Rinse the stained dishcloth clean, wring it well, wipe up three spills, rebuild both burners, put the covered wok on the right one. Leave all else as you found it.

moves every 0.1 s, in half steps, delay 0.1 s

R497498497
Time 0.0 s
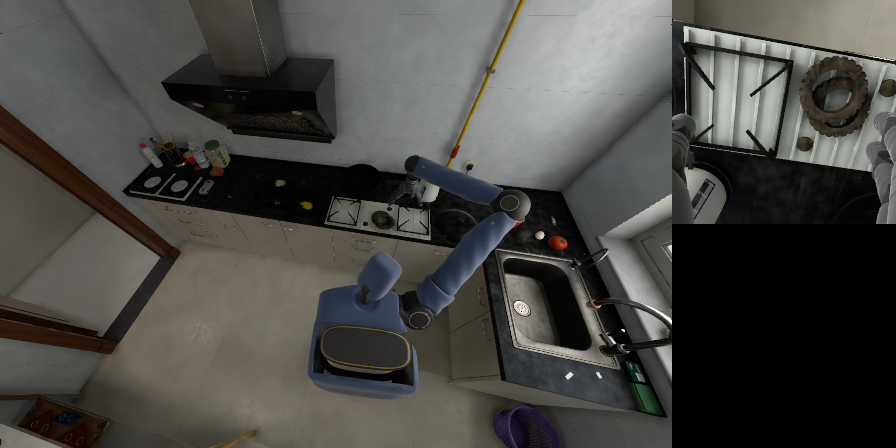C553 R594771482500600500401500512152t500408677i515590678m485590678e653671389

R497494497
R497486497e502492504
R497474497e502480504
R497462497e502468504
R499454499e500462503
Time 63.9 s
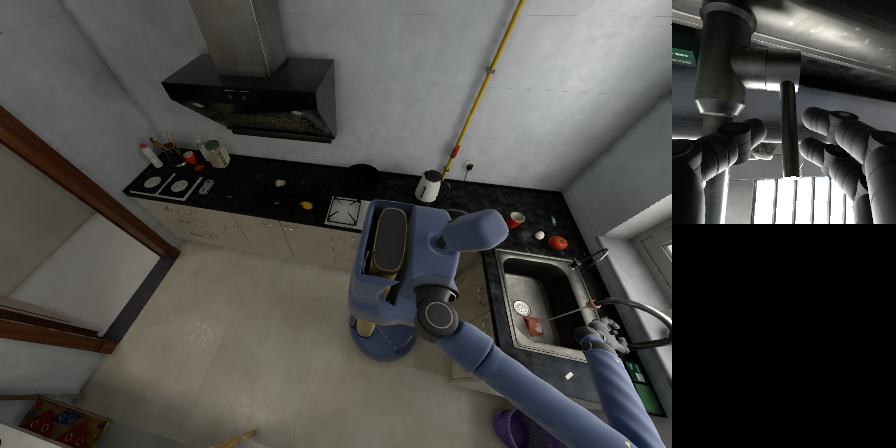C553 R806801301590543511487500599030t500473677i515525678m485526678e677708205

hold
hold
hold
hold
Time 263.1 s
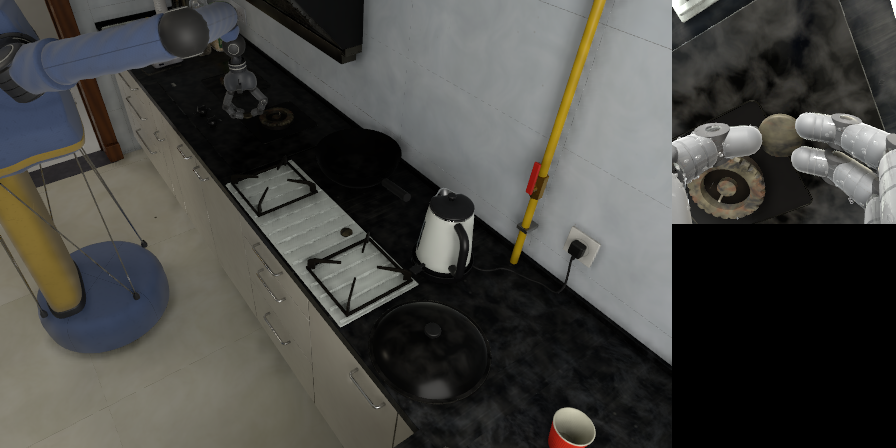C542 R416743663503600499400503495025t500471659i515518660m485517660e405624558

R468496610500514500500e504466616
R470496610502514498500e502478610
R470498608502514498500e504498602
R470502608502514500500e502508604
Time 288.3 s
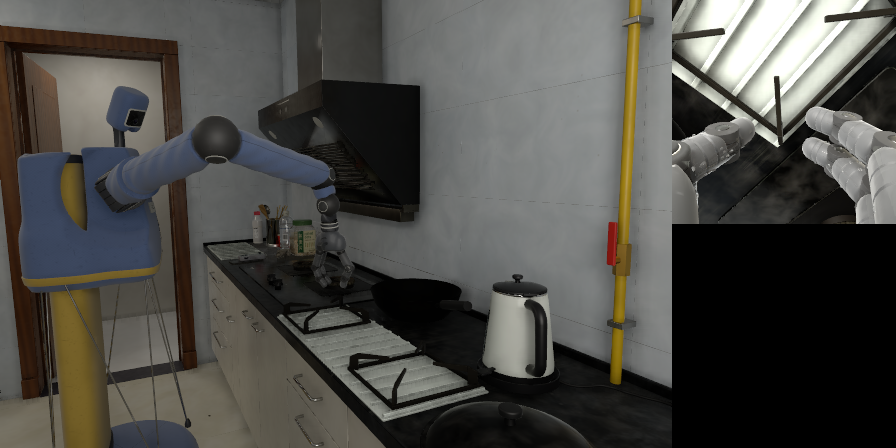C507 R499596629504600509411500545042t500464677i515528678m485528678e427480546

R496494472500488500500t500509497i500491497m500491497
Rt500502500i500499500m500499500
Rt500509498i500496499m500496499
Rt500500501i500504501m500504501
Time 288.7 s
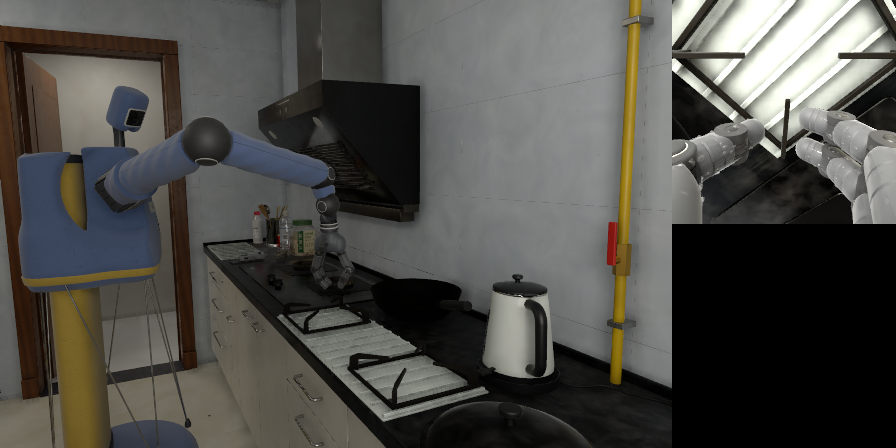C507 R499596624504599510408500538029t500471676i515523677m485523677e422481540

R498500502t500500501
R502514514i500504501e513520508
R506532527e525534516
R510548535
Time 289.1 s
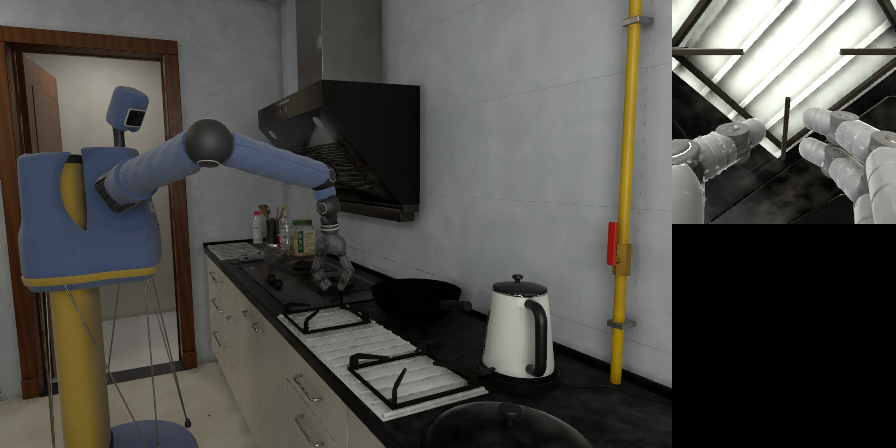C507 R500598626504599510408500538031t500472676i515526678m485526678e423482541

R507554533
R503548522
R499536508e511530504
R496516501e504526497
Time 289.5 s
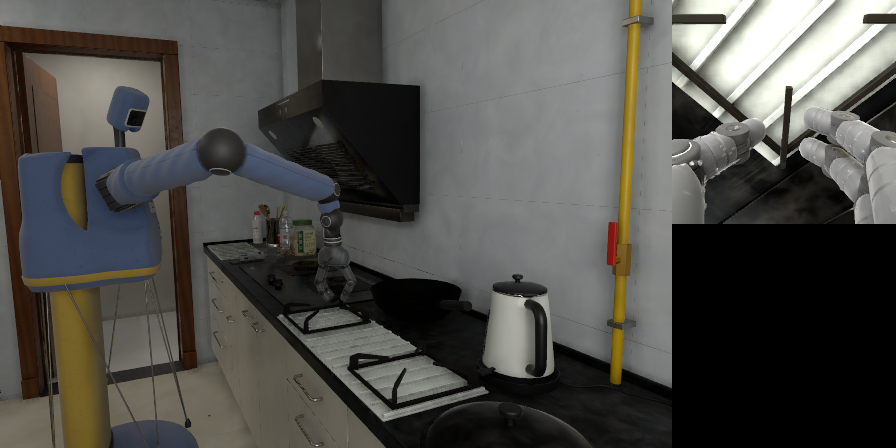C507 R502609631503600509408499538032t500472677i515526678m485526678e429487546

R496504499
hold
hold
Rt500504500i500496500m500497500
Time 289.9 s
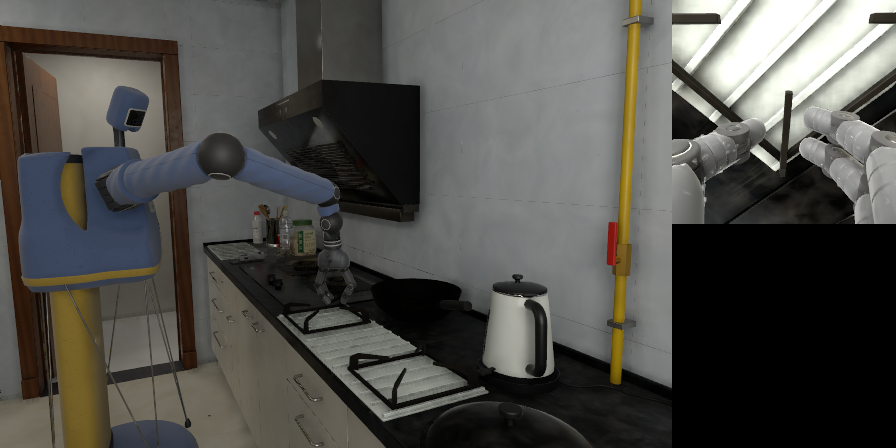C507 R501611631504599510408500539032t500472677i515526678m485526678e430490546

Rt500505500i500495500m500496500
Rt500505500
Rt500505500i500495500m500496500
Rt500505500i500495500m500496500
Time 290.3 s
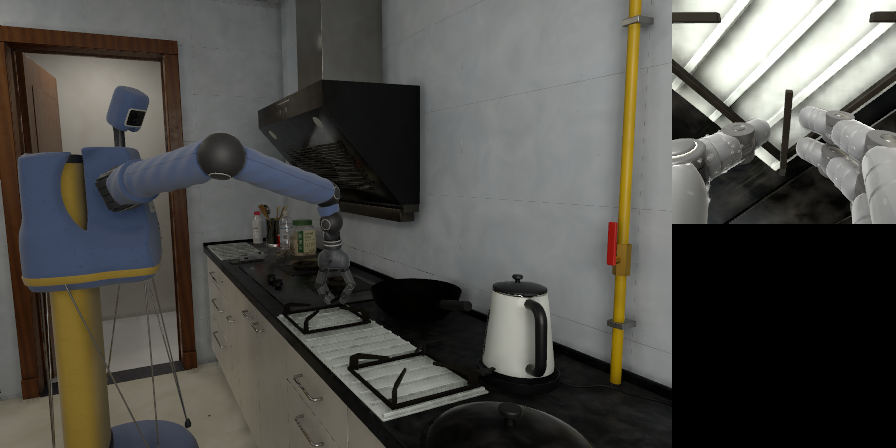C507 R501611631504599510408500539023t500477677i515522678m485522678e430490546

Rt500505500i500495500m500496500
Rt500505500i500495500m500496500
Rt500505500i500495500m500496500
Rt500505500i500495500m500496500
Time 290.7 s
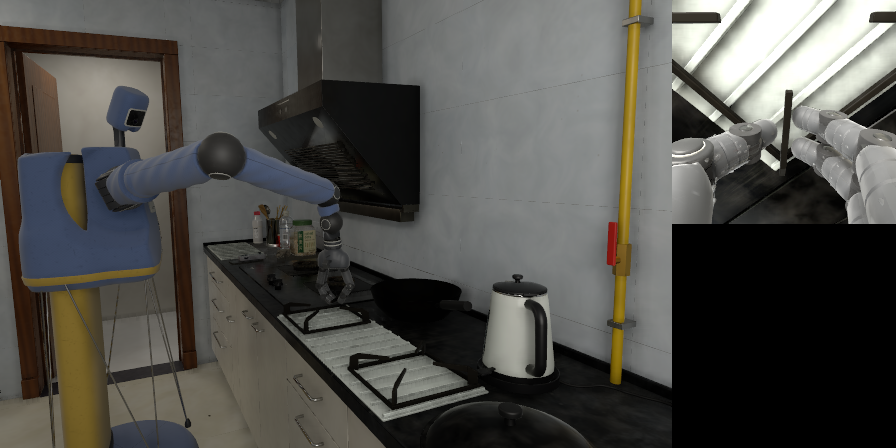C507 R501611631504599510408500539011t500483676i515516678m485518678e430490546

Rt500505500i500495500m500496500
Rt500505500i500500499m500496500
Rt500500501i500501500m500496500
Rt500499500m500496501
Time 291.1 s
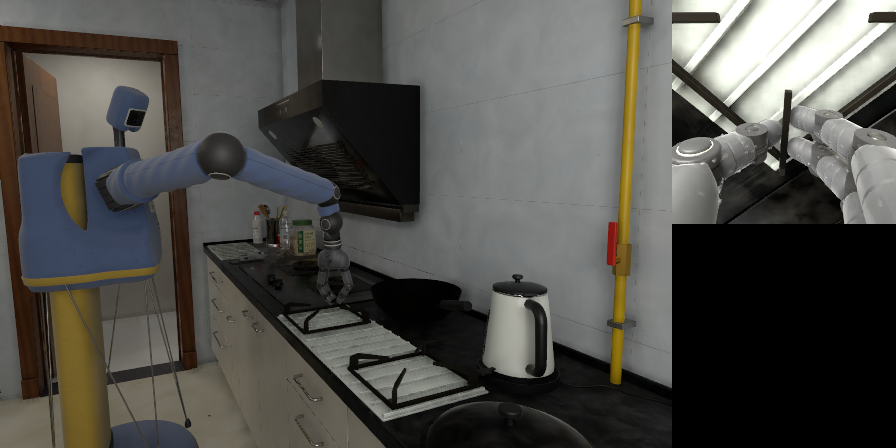C507 R501611631504599510408500539004t500488677i515514678m485514678e430490546

Rt500509496i500491498m500494498
Rt500520490i500484494m500488494
Rt500527486i500480491m500482491
Rt500525486m500482491
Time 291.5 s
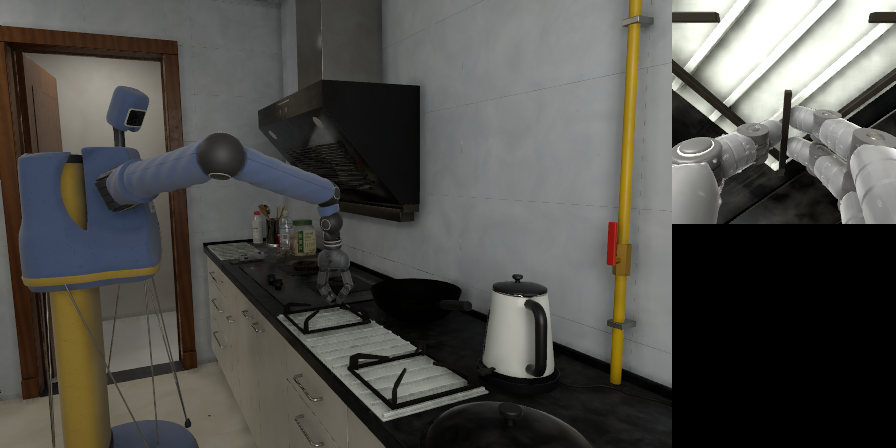C507 R501611631504599510408500539000t500489676i515512678m485512678e430490546

Ri500480491
hold
hold
hold
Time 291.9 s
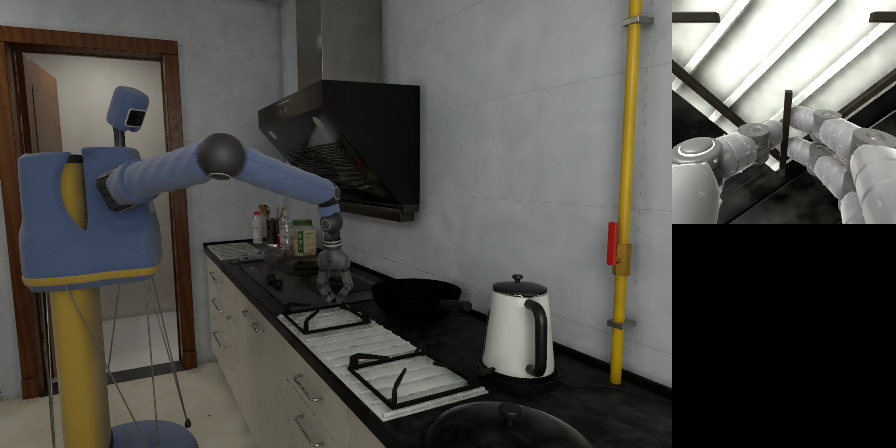C507 R501611631503599510408499539000t500490676i515512678m485512678e430490546

hold
hold
hold
R496482499504500497500
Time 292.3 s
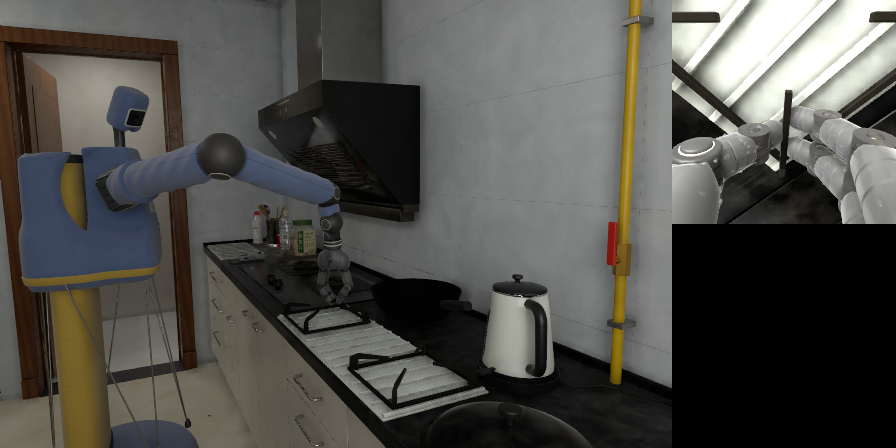C507 R501611631503599510408499539000t500490676i515512678m485512678e430490546

R495470495509500494500
R492460491515500494500
R490454487517500493500
R491448483519500491500
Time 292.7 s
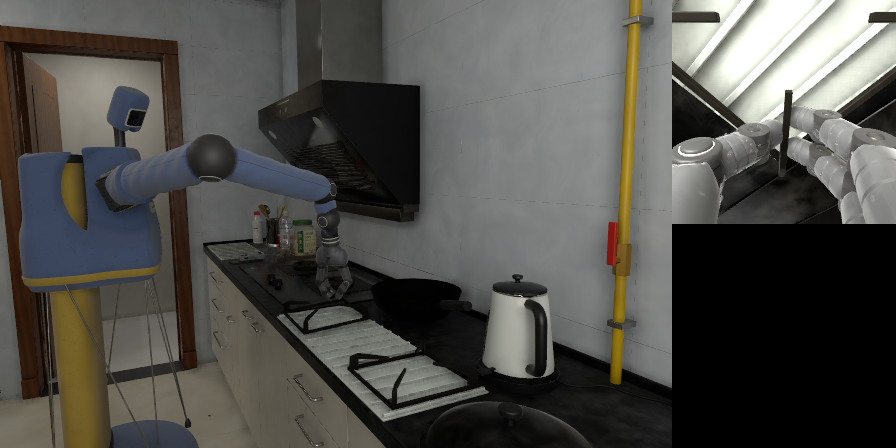C507 R501606630507598517408500539000t500490676i515512678m485512678e425491540

R489444482523500490500
R486442478527500490500
R485436472528500487500
R482432464532500487500
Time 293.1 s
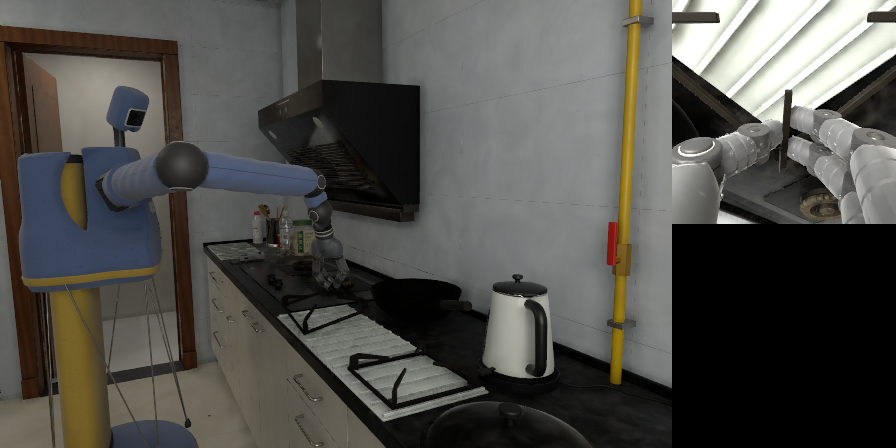C507 R499595626514593533408500539000t500490676i515512678m485512678e410496526

R479430457534500486500
R476432451536500486500
R476434449536500484500
R473438444536500484500
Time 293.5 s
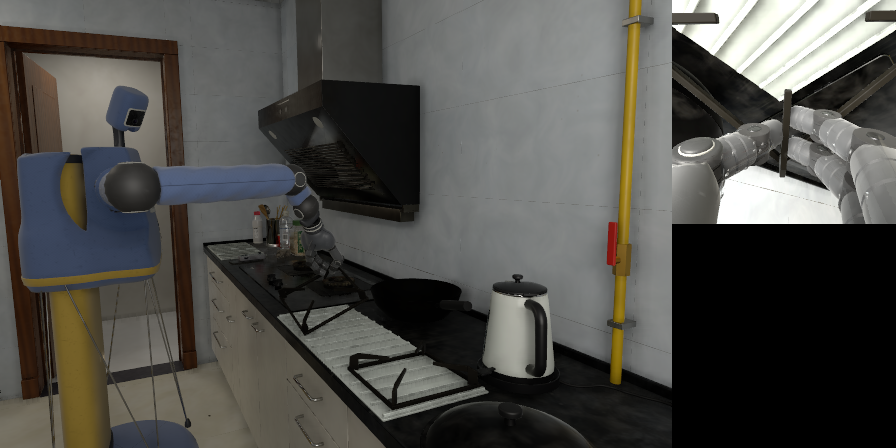C507 R495581617523580555408500539000t500490676i515512678m485512678e388508510

R472442440536500486500e386572458
R470448438538500486500
R469452436538500484500
R466460428536500484500
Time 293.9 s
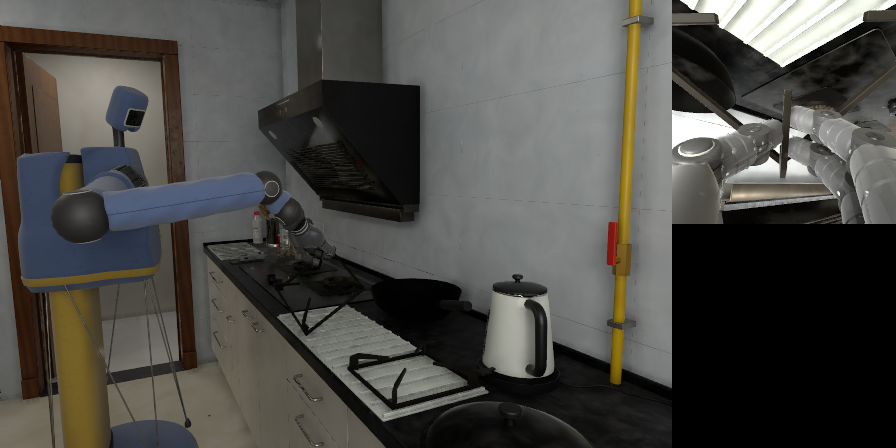C507 R490570604531560574408500539000t500490676i515512678m485512678e363523500

R466462428536500486500t500524488m500481491
R467464430536498486500e416566495
R469460436534498486500
R479440457525500490500
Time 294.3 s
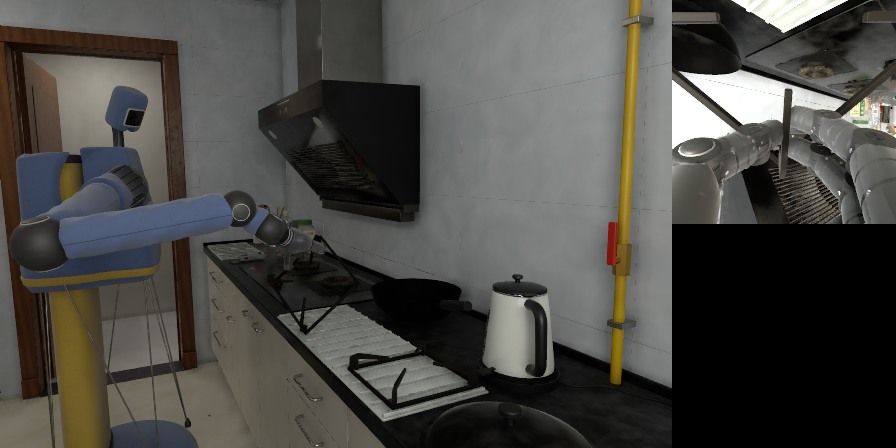C507 R484562589536535586408500539000t500490676i515512678m485512677e342537497

R486422490513500494500
R486428541506500497500e500510502
R483454582e511514504
R480478604502500500500e515512504
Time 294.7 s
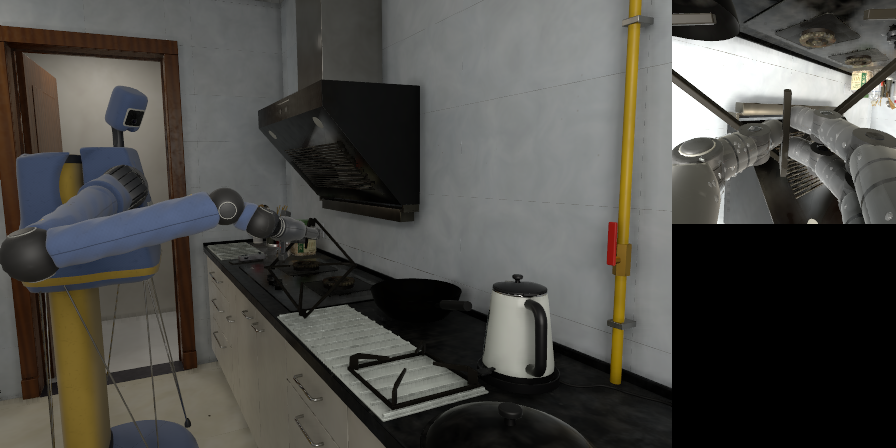C507 R481550591538526589408500539000t500490676i515512678m485512678e336543497

R479488611e519504503
R477496611e521500503
R478496613e525494502
R478498615e531488501
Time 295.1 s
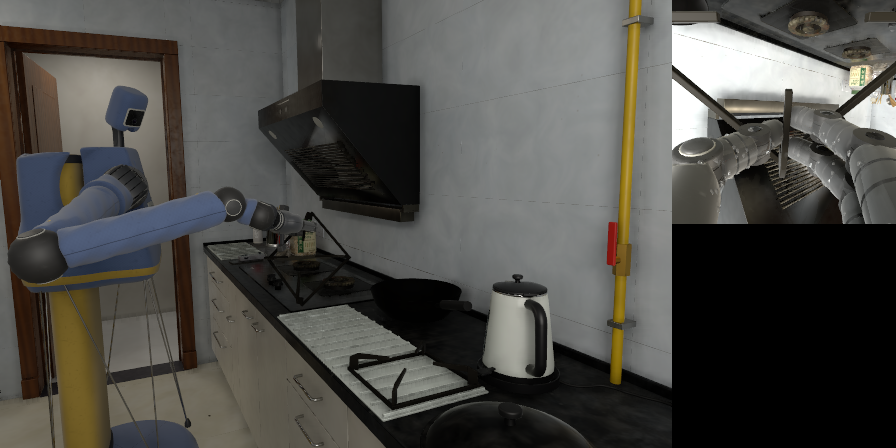C507 R477548614537525589408500539000t500490676i515512678m485512678e340544498

R478498615e539480502
R478496613e543472501
R478496613e551466504
R477496611e560458507
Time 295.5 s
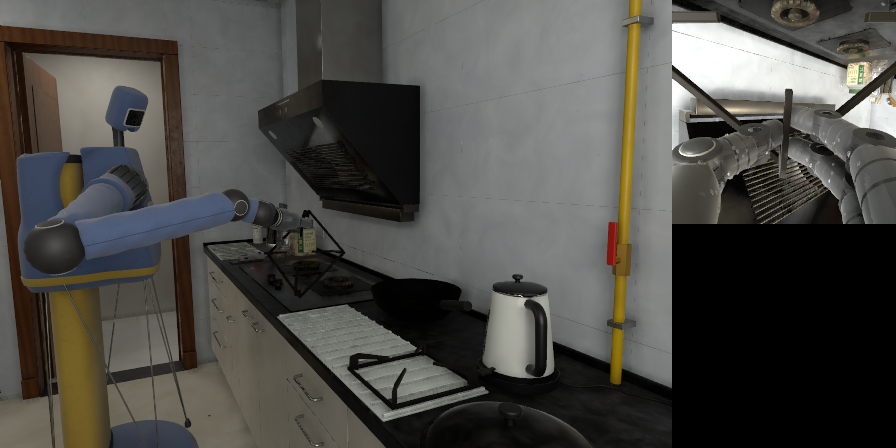C507 R473549638538525589408500539000t500490676i515512678m485512677e348540498

R478496615e570446509
R478498613e577438514
R480498613e586426521
R478496613e596414529
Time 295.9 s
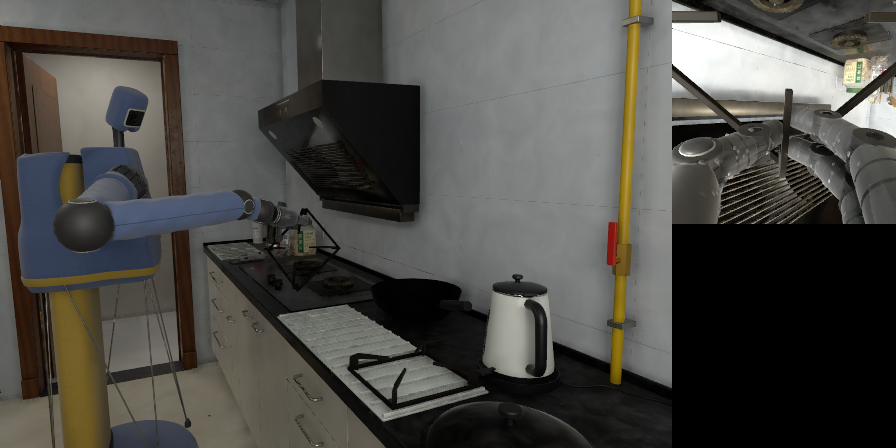C507 R469549661537525589408499539000t500490676i515512678m485512677e364528500

R478498613
R477498611
R479498609
R479498609e611416573
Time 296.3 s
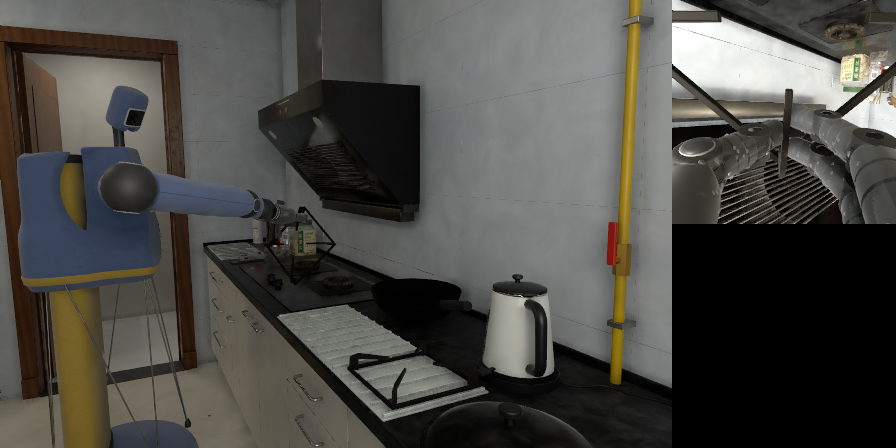C507 R465549685537525589408499539000t500490676i515512678m485512677e386508509

R479498609e611422583
R479496611500500498500e608432592
R477496611e606446603
R477496611e600454607
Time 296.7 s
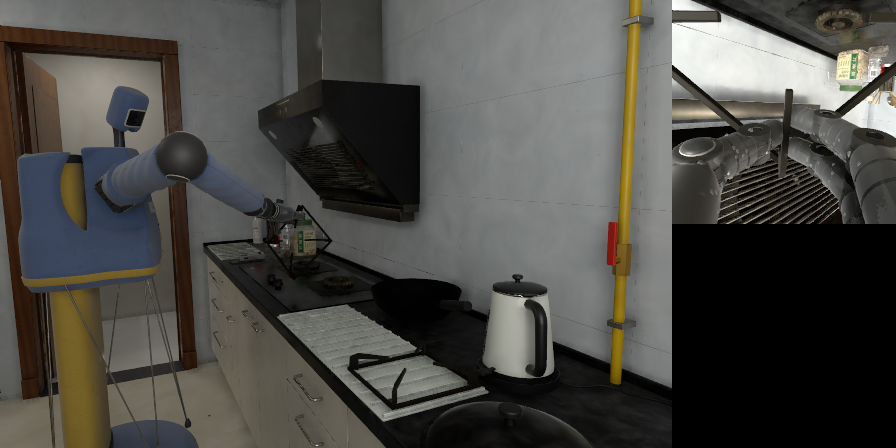C507 R462550708537525589408500539000t500490676i515512678m485512677e411491527

R478496613e595460614
R480498613e588468618
R478496615e581486615
R478496613t500523488i500479490e573524604
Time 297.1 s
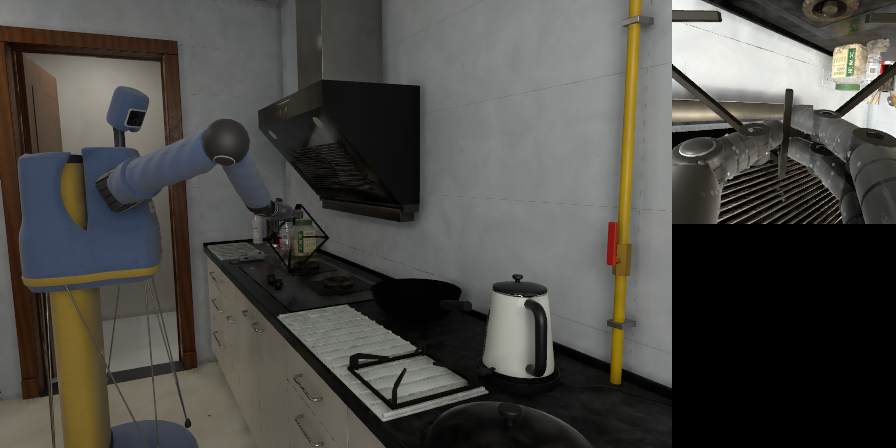C507 R458550732537525589408500539000t500490676i515512678m485512677e432481552

R477498611e568544594
R479496611e562528606
R480496613e556502619
R481496608e545492616
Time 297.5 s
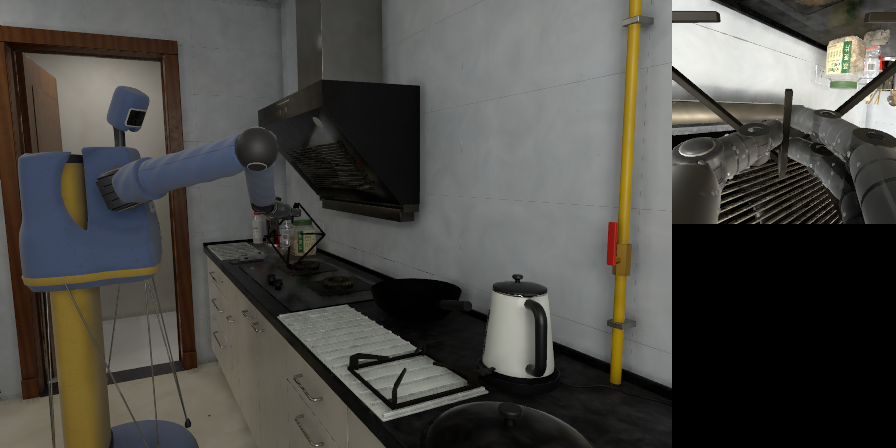C507 R454550755537525589408500539000t500490676i515512678m485512677e447485575

R480494600e536492608
R482496580e524494587
R489496556e514496565
R493494530e507500529
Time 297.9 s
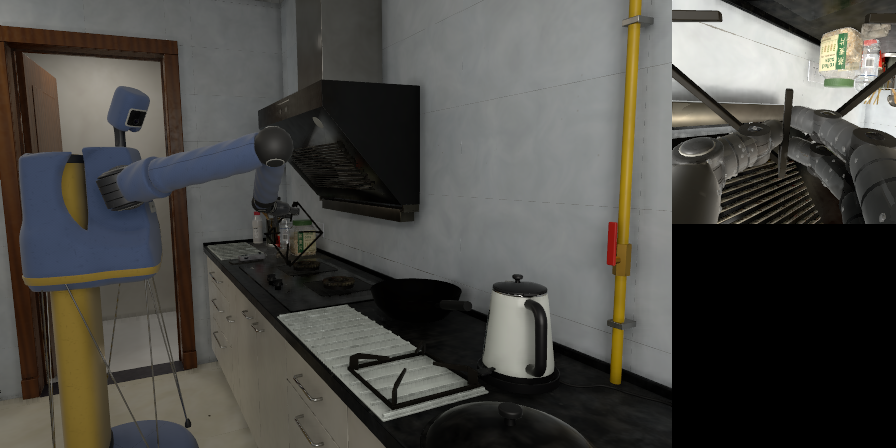C507 R451551775537525589408500539000t500490676i515512678m485512677e455482599

Re501502508
R498494500
hold
hold
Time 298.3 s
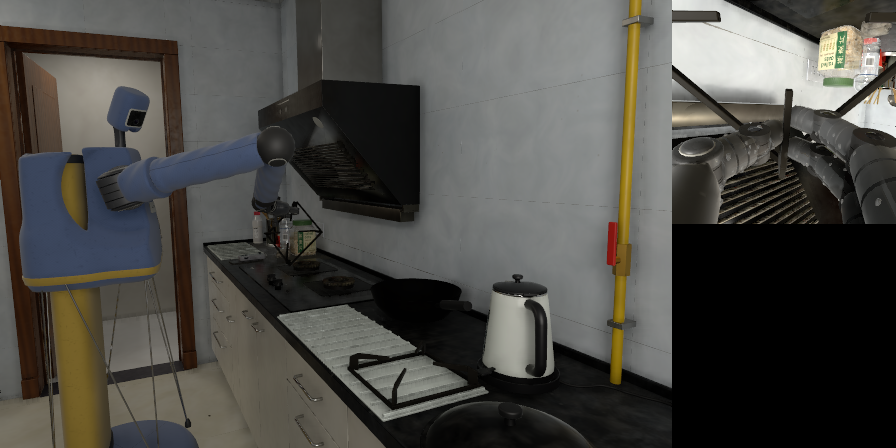C507 R450550777538525589408500539000t500490676i515512678m485512677e456482604

hold
hold
R498496500
hold
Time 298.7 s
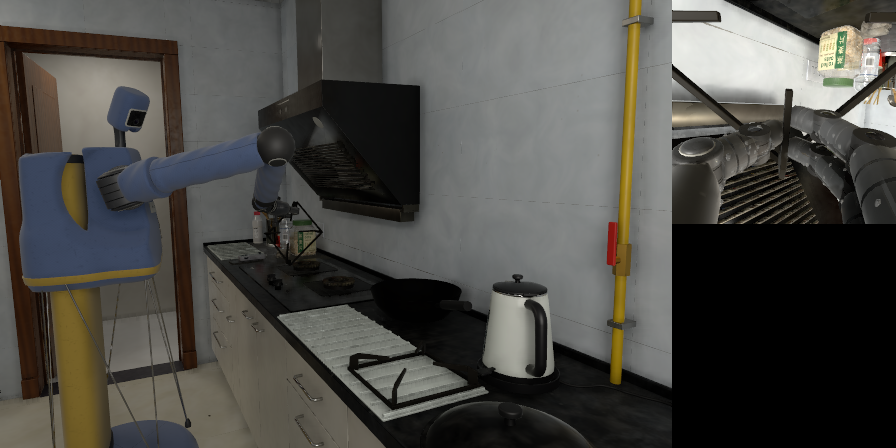C507 R451551777537525589408500539000t500490676i515512678m485512677e456482604

R496496501
hold
hold
R500516500
